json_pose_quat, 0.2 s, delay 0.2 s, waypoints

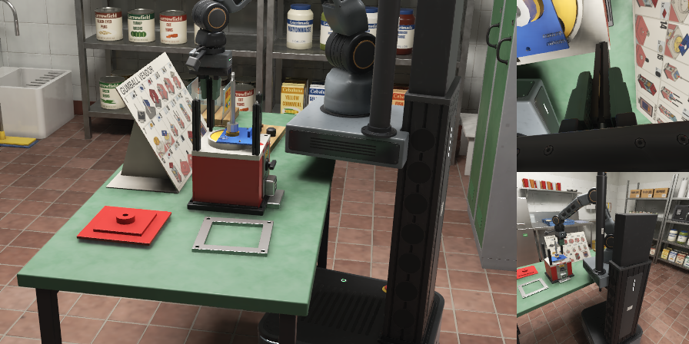R 333 323 247, 0 0 -100, 98 19 0, 16. Base. Camera -375 1891 718, 32 -87 -37, -94 -35 2
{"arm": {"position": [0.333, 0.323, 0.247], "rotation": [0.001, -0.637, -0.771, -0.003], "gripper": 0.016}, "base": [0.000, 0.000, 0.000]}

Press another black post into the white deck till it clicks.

{"arm": {"position": [0.333, 0.323, 0.237], "gripper": 0.000}}
